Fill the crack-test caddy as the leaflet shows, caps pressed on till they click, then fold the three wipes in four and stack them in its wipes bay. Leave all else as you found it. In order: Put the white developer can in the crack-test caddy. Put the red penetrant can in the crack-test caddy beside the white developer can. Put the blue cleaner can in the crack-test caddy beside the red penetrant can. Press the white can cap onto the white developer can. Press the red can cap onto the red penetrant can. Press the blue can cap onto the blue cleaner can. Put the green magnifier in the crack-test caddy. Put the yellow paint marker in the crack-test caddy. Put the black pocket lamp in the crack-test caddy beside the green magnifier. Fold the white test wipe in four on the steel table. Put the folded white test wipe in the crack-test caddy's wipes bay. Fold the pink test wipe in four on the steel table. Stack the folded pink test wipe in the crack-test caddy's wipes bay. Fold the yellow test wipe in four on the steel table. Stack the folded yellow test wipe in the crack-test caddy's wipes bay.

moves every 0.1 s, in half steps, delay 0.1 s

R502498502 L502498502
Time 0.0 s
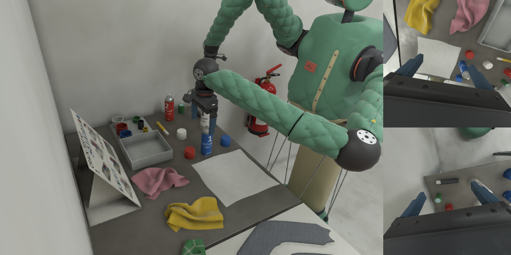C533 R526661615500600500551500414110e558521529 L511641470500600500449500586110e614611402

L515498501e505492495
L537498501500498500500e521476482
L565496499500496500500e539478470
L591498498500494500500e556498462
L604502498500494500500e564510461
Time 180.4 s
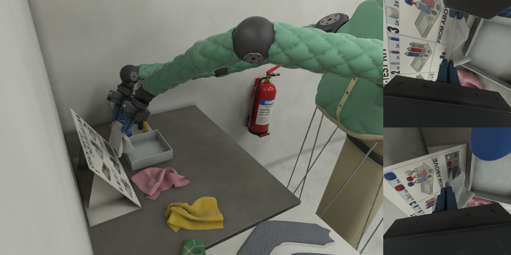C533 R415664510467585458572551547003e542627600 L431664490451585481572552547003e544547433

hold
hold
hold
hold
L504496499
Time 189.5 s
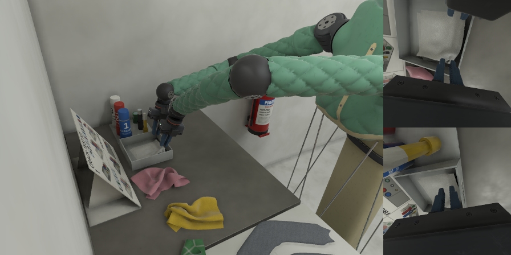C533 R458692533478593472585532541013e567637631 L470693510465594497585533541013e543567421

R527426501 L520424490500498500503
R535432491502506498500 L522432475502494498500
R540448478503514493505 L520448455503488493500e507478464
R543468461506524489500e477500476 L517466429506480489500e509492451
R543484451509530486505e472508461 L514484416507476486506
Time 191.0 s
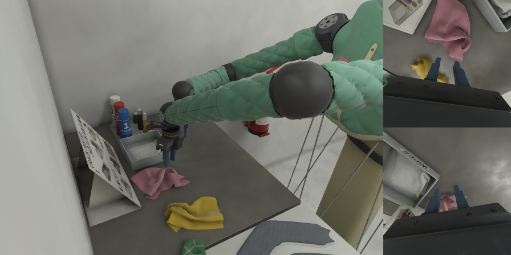C533 R491677501498600499598502480033e555643609 L481677454498600499553502585032e557557374

R517496484503510495500 L507496474503490495500
R507496495 L504496491500496498503
hold
hold
hold
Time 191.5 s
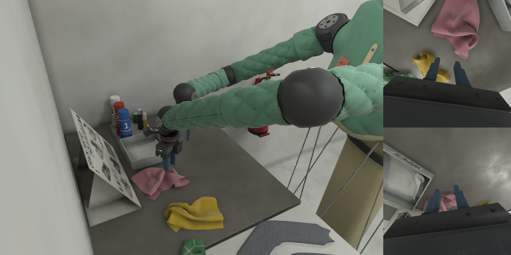C533 R493677499500600500597500475033e555644607 L481677451500600500549500587035e558558371

hold
hold
R504502487500494500500 L494496479
R505510475500486500500 L483494456500496500497
R506520460500476500500 L472492428500494500500e507516484
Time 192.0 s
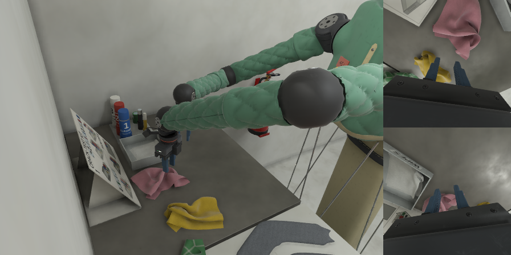C533 R493678497500600500598500480033e554644605 L479676447500600500548500588035e559558369

R506524450500470500500 L465492415500492502500
R508526445500466500500 L466492423500494502500
R508526445500466500500 L478494441500496500500
R508526445498466502500 L490494471500498500500
R506526448498466502500 L498494490
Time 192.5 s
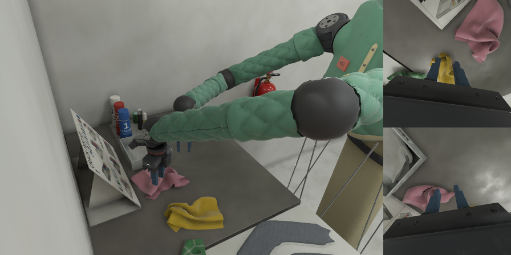C533 R494686483500600500600500510033e550645595 L472676430500600500544500590032e563559363

R506526450500466500500
R506524450500466500500 L502496502
R506528448500466500500
R504528450500468500500
R507530454498468500500
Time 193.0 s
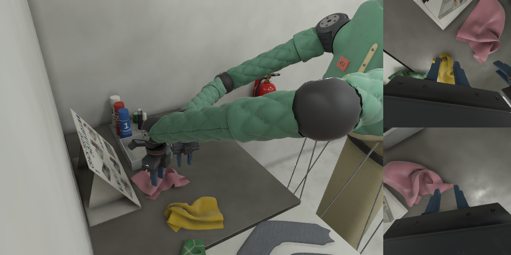C533 R495694469500600501592499540033e547645584 L472675430500600500544500590032e563559363

R506530466498474500500
R506536476500484500500
R502536487 L502496502
R503538495
R502538500
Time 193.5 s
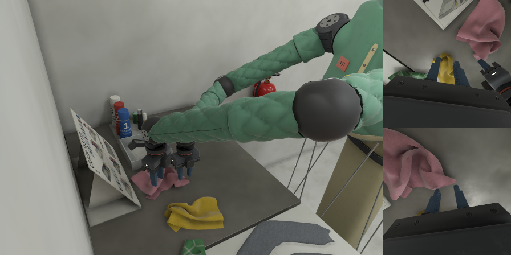C533 R496703463501600501586499551033e547648579 L472675430500600500544500590032e563559363

R502534502
R502522502
R502510502
hold
hold
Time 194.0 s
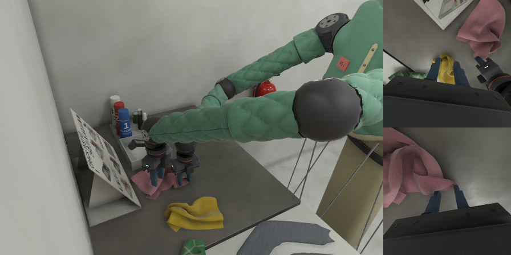C533 R496709463500600500586499551033e549650578 L472675430500600500544500590032e563559363

hold
hold
R500498502 L501496504
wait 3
R503508504
R503518504 L502496502
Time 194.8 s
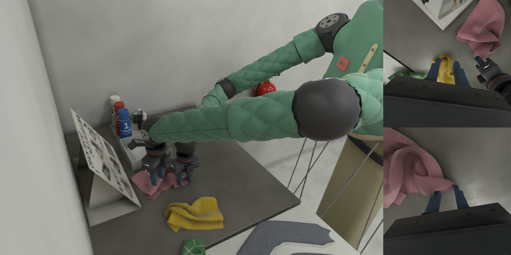C533 R496710464500600500586499551033e549650578 L472675430500600500544500590032e562559363

R503514504
hold
R502506502
R502506502500500500500
hold
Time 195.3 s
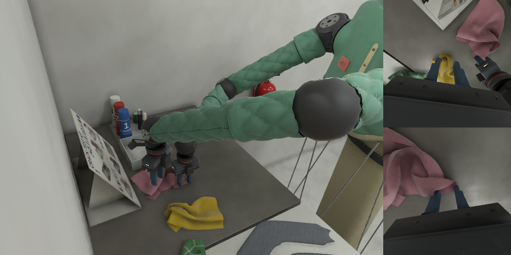C533 R496711464499600500586500551032e549650579 L472675431500600500544500590032e562559363

R502506502500500498497
hold
R502506502500500498497
R504506501
R504506501500500500497
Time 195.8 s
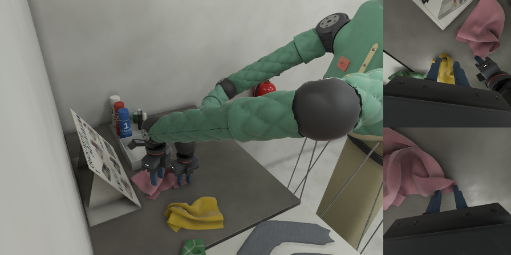C533 R495711464499600500586501551029e549651579 L472675431500600500544500590032e562559363

hold
R505506503502500498497
hold
R504506501500500498497
hold
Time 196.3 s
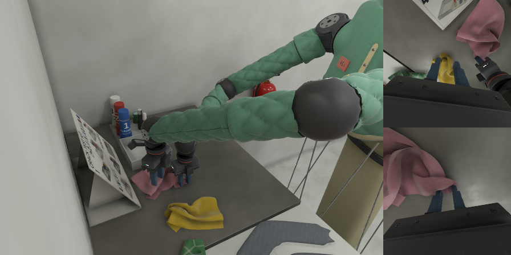C533 R495711464499600500586501551021e549650579 L472675431500600500544500590032e562559363

R505506503500500498497
hold
R504506501502500498497
hold
R504506501500500498497
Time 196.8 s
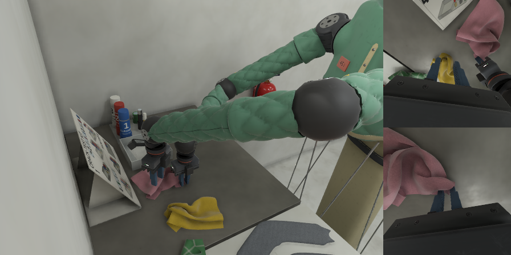C533 R495711464499600500586500551015e549650578 L472675431500600500544500590032e562559363

hold
R505506503500500498497
hold
R504506501500500500497
hold
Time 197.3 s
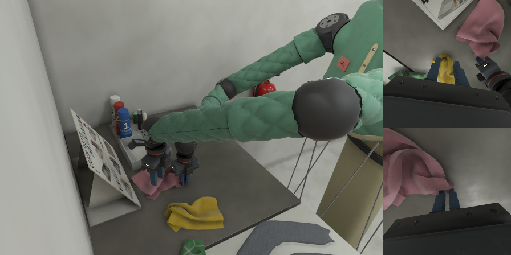C533 R495711464499600500586501551005e549651579 L472675431500600500544500590032e562559363

hold
hold
R504506501500500498497
hold
hold
hold
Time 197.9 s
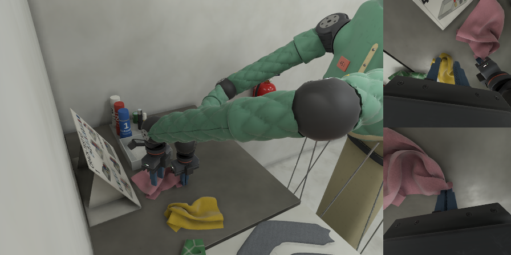C533 R495711464499600500586501551003e549651579 L472675431500600500544500590032e562559363

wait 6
R509498504 L500516512
R514490507 L497538525
R516478511 L492564540
R524466516 L487578549e462568567
R538464525 L490590555
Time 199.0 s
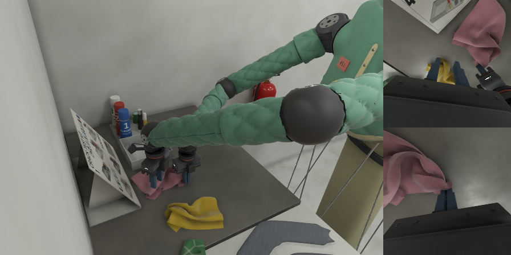C533 R498708466500600500586500551003e550650582 L470688438500600500544500590032e557568371

R547470533 L492584555
R549478533 L494570544
R542486526e505496524 L496550531
R525492513e500496508 L499526516
hold
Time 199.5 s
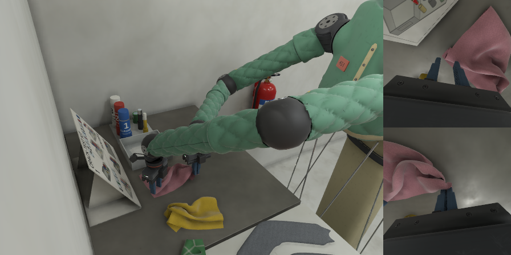C533 R508703473500600500586501551003e552649592 L468705448500600500544500590032e553580382

hold
hold
hold
hold
L504496497
R504498497
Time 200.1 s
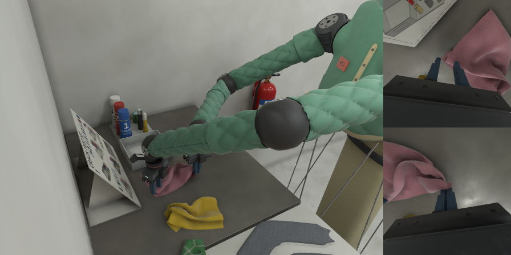C533 R508703473500600500586500551003e552649592 L468705448500600500544500590032e553579382

hold
hold
hold
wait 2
L517502484500504500497
L531510471500510500500e510528480
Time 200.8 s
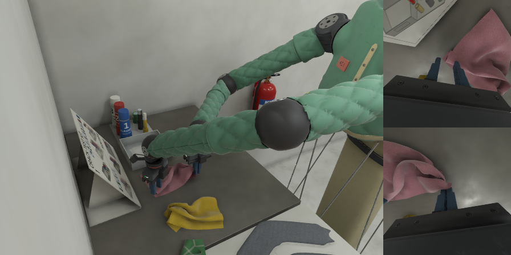C533 R508703473500600500586500551003e552649591 L468705447500600500544500590032e553579380

L529516474500512500500e512544479
L520518488500510500500e509550492
L509512496
hold
hold
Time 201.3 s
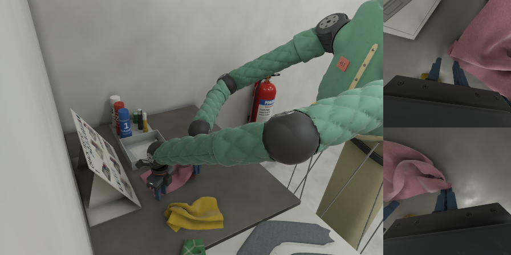C533 R508703472500600500586500551003e552649591 L473709443500600500551500586029e556584375

L502496502
hold
hold
L502498500
hold
